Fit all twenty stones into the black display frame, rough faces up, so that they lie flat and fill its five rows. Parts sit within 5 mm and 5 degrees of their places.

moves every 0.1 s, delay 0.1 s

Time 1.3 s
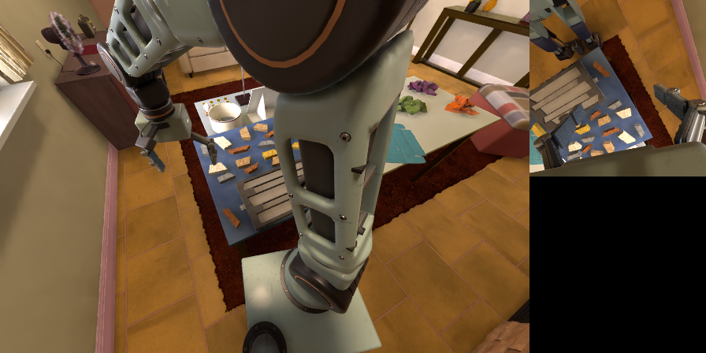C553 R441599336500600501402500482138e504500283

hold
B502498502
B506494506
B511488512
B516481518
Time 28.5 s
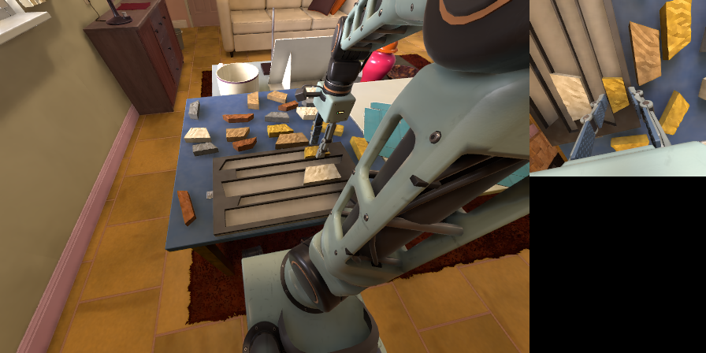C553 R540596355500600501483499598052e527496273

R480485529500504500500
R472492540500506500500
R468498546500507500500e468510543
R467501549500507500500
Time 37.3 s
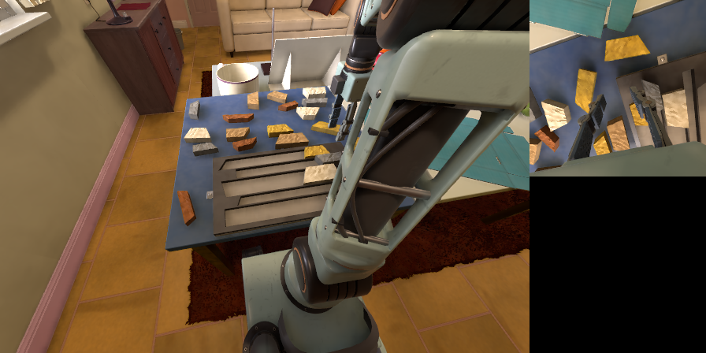C553 R556591370507600501514500401056e525499289

R501501564502502495500
R501501563502503494500
R501501564502503494500
R501501564502502495500
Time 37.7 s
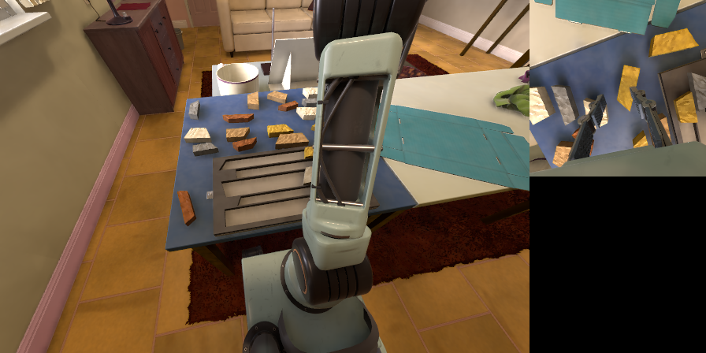C553 R557591398515599501510500401056e521510314

R502501558502502495500
R501501549502502496500
R501502539501501497500
R501506528501501498500
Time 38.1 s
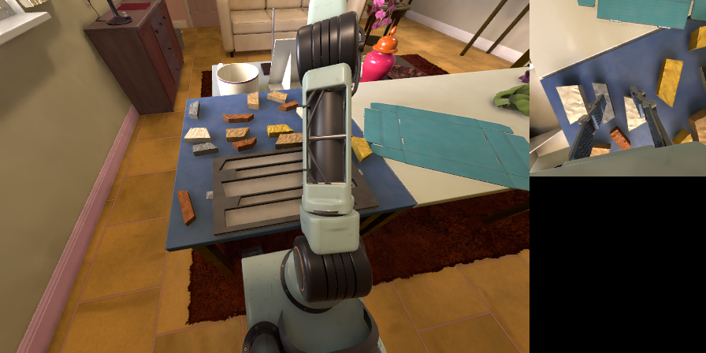C553 R557591423522598502507500400056e523531336

R501506516
R501505506501500499500
hold
R500501500
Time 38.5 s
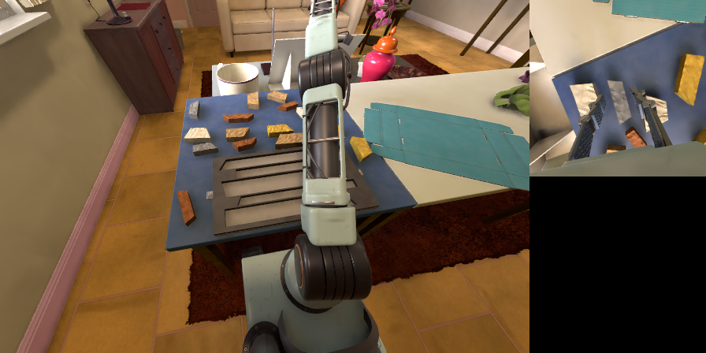C553 R557593431524597502506500400056e527543345

hold
hold
R502505500500500500492
R504510500500500500490
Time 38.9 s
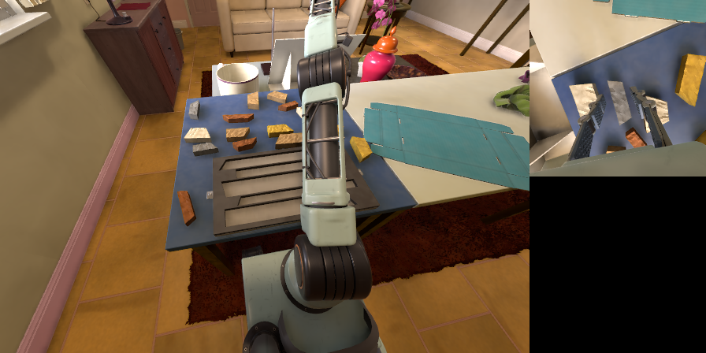C553 R557594431524597502506501400056e526542344

R504512500
R503511500501500500494
R502509501
R502506500
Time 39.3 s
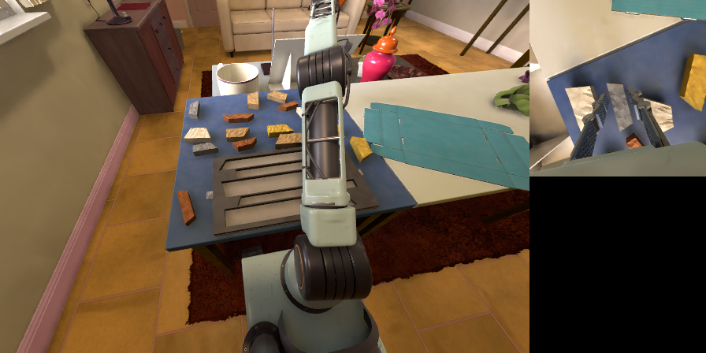C553 R559598431524597503506501400040e526541343

R501503500
hold
R500500500500500500480
R500500500
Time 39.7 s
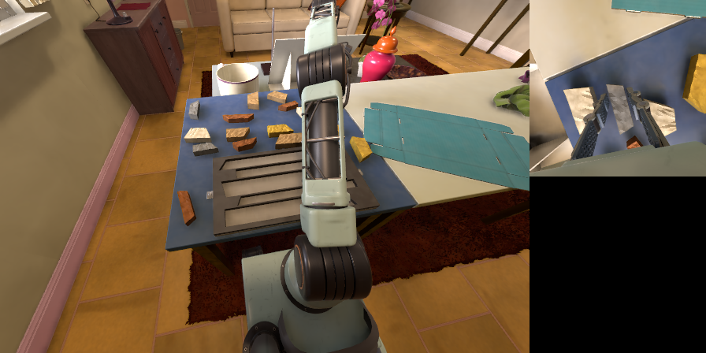C553 R559600431524597503506502400041e526541343

hold
hold
hold
hold
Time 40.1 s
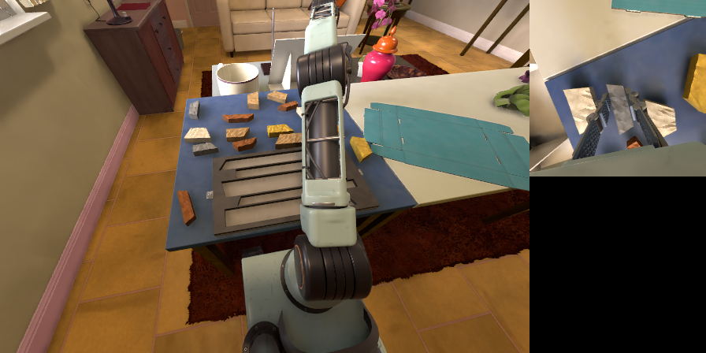C553 R559600431524597503506501400033e526541343

hold
hold
R500490500
R499480498500502500500
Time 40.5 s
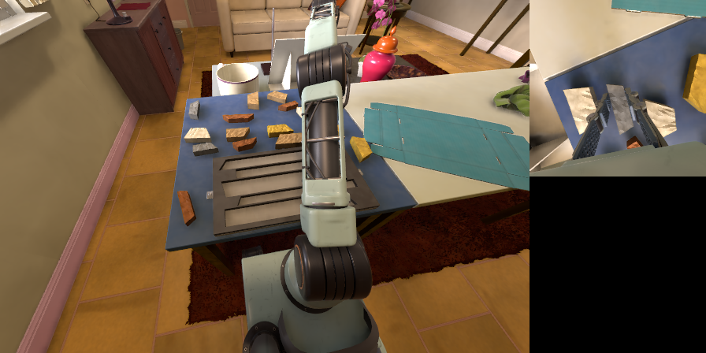C553 R559600431524597503506501400032e526541343

R495471487500512500500
R490469474499524500500
R484478460499537500500
R480491450499546500500e475469477
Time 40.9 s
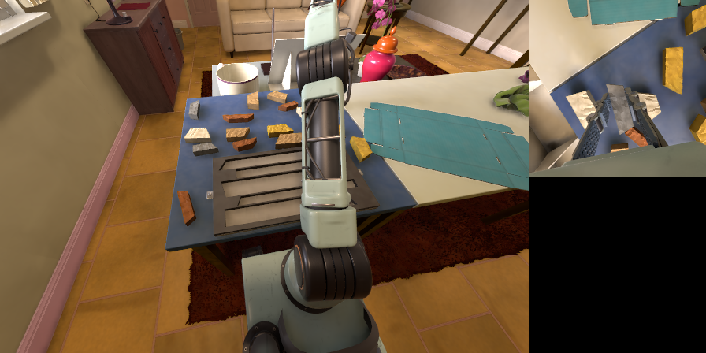C553 R556588423524597497480501402032e525538342

R478497445499550500500e475469473
R478498445499552500500e480472472
R479499446499552500500
R478499446499552501500
